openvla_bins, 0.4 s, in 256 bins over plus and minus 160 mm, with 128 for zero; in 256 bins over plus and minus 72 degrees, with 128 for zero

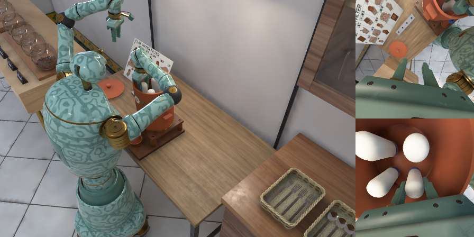R -190 -171 1671, 2 70 72, -61 58 -55, 42. L -334 -442 1629, -10 67 74, -32 68 -66, 39. Base. Camera 1429, -1 -70 -72

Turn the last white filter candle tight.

129 128 128 129 160 161 83 128 128 128 128 128 128 91 128 128 128
